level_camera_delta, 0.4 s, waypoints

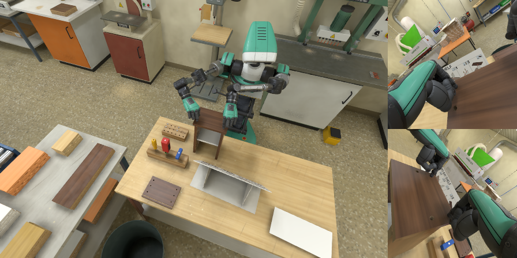R 41 874 729, 16 94 -30, 48 -34 -81, 0, tips 21 44 80, 17 50 125, 6 44 74, -10 40 66, -22 39 60. L 197 874 677, -7 94 -33, 16 33 93, 0, tips 21 -44 80, 17 -48 125, 6 -44 75, -10 -40 66, -22 -39 60. Base. Camera 1209, 2 80 60, 100 -3 0

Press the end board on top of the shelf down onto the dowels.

R498525491504499501500t500500500i500499500m500500500r500500500l500500500 L496524490503500498500t501500500i500499501m500500500r500500500l500500500 B500500500
